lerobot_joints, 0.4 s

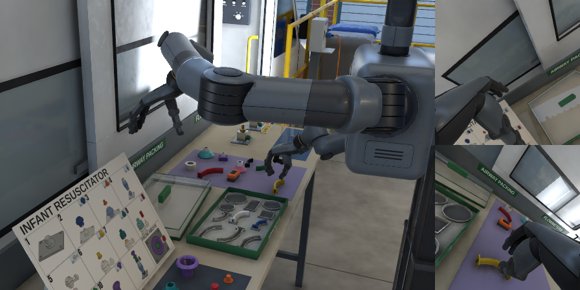R joints -50 42 -3 125 -8 -35 58, 324 -420 907, 11 -4 -99, 93 -34 12, 24, tips 16 26 124, 25 67 125, 6 67 125, -13 40 67. L joints 85 44 -68 89 -119 77 -115, 606 -8 1181, 0 0 -100, -100 0 0, 96, tips 17 13 122, 29 -106 123, 6 -107 125, -18 -107 121. Torso joints 800. Camera 185 1162 1624, 20 -91 -37, -97 -23 3
{"right_j1.pos": -50.1, "right_j2.pos": 42.4, "right_j3.pos": -3.3, "right_j4.pos": 125.1, "right_j5.pos": -7.7, "right_j6.pos": -35.0, "right_j7.pos": 58.0, "right_grip.pos": 25, "right_thumb_x.pos": 16.4, "right_thumb_y.pos": 26.4, "right_thumb_z.pos": 123.6, "right_index_x.pos": 25.4, "right_index_y.pos": 67.4, "right_index_z.pos": 125.2, "right_middle_x.pos": 5.6, "right_middle_y.pos": 67.2, "right_middle_z.pos": 124.8, "right_ring_x.pos": -13.1, "right_ring_y.pos": 40.1, "right_ring_z.pos": 66.8, "left_j1.pos": 85.3, "left_j2.pos": 44.0, "left_j3.pos": -68.4, "left_j4.pos": 88.8, "left_j5.pos": -119.5, "left_j6.pos": 77.2, "left_j7.pos": -115.3, "left_grip.pos": 100, "left_thumb_x.pos": 16.9, "left_thumb_y.pos": 12.6, "left_thumb_z.pos": 122.0, "left_index_x.pos": 29.1, "left_index_y.pos": -106.0, "left_index_z.pos": 123.5, "left_middle_x.pos": 5.6, "left_middle_y.pos": -106.9, "left_middle_z.pos": 124.6, "left_ring_x.pos": -18.0, "left_ring_y.pos": -107.0, "left_ring_z.pos": 121.0, "t1.pos": 799.9}

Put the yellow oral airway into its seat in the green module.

{"right_j1.pos": -49.9, "right_j2.pos": 41.8, "right_j3.pos": -3.2, "right_j4.pos": 123.1, "right_j5.pos": -8.0, "right_j6.pos": -33.4, "right_j7.pos": 57.7, "right_grip.pos": 25, "right_thumb_x.pos": 16.4, "right_thumb_y.pos": 26.5, "right_thumb_z.pos": 123.6, "right_index_x.pos": 25.4, "right_index_y.pos": 67.0, "right_index_z.pos": 125.2, "right_middle_x.pos": 5.6, "right_middle_y.pos": 67.8, "right_middle_z.pos": 124.7, "right_ring_x.pos": -13.2, "right_ring_y.pos": 40.3, "right_ring_z.pos": 66.0, "left_j1.pos": 85.3, "left_j2.pos": 43.9, "left_j3.pos": -68.4, "left_j4.pos": 88.7, "left_j5.pos": -119.5, "left_j6.pos": 77.2, "left_j7.pos": -115.4, "left_grip.pos": 100, "left_thumb_x.pos": 16.8, "left_thumb_y.pos": 12.6, "left_thumb_z.pos": 122.0, "left_index_x.pos": 29.1, "left_index_y.pos": -106.0, "left_index_z.pos": 123.5, "left_middle_x.pos": 5.6, "left_middle_y.pos": -106.9, "left_middle_z.pos": 124.6, "left_ring_x.pos": -18.0, "left_ring_y.pos": -107.0, "left_ring_z.pos": 121.0, "t1.pos": 799.9}
